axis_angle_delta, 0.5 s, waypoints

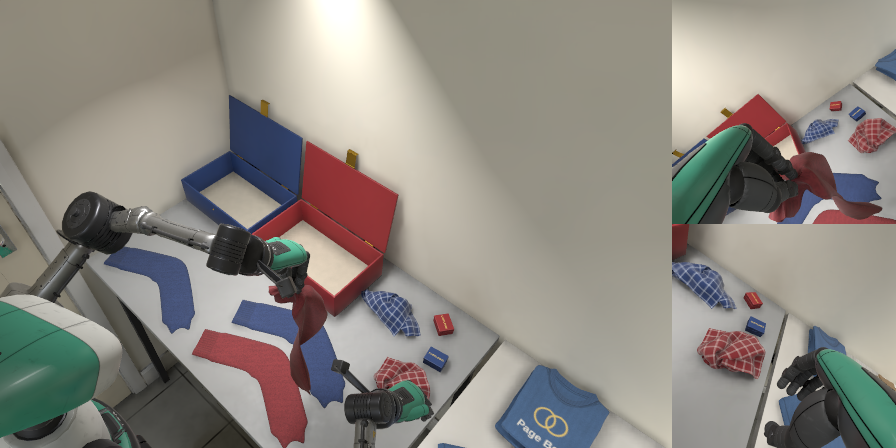R 531 -341 156, 0 0 -100, 99 -17 0, 40, tips 15 19 124, 21 74 125, 4 74 125, -13 74 122, -28 77 109. L 486 -103 419, 1 1 -100, -100 -3 -1, 0, tips 15 -37 125, 22 -52 126, 1 -50 126, -12 -47 122, -28 -49 109. Base. Camera 116 -561 1205, 50 47 -73, 67 -74 -1

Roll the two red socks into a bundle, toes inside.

right position: 0.0 0.1 0.1; rotation: -0.95 -0.30 0.03 0.1; gripper: 4.0; thumb: -0.1 -0.1 0.0; index: 0.0 0.1 0.0; middle: 0.0 0.0 -0.1; ring: 0.0 0.0 0.0; little: 0.0 0.0 0.0
left position: 0.0 0.2 0.0; rotation: -0.98 -0.19 0.08 0.1; thumb: 0.4 -3.6 -1.9; index: -0.3 2.1 -1.0; middle: 0.3 1.0 -0.6; ring: 0.0 -0.1 0.0; little: 0.0 -0.1 0.0
base: 0.0 0.1 0.0
